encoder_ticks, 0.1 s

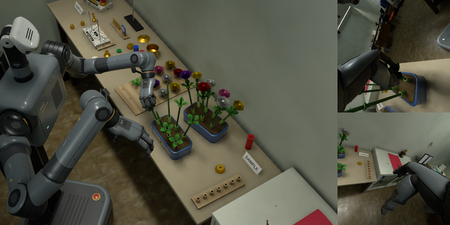R joints 68 74 -24 110 -103 100 -135, 500 -176 1260, 0 0 -100, 100 0 0, 96, tips 17 -13 122, 29 106 123, 6 107 125, -18 107 121. L joints -7 35 13 122 83 -89 -85, 454 284 929, 39 -14 -91, 11 99 -11, 10, tips 17 -28 123, 25 -64 124, 6 -45 63, -14 -43 56. Torso joints 696. Base. Camera 758 -931 2333, -12 64 -76, 98 19 1
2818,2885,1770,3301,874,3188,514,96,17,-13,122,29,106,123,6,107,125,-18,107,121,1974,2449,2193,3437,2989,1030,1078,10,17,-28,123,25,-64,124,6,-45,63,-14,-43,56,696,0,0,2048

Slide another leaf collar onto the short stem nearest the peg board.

2818,2885,1770,3301,874,3188,514,96,17,-13,122,29,106,124,6,107,125,-18,107,121,1974,2449,2192,3436,2988,1030,1078,10,16,-27,123,25,-64,124,6,-45,63,-13,-42,56,696,0,0,2048
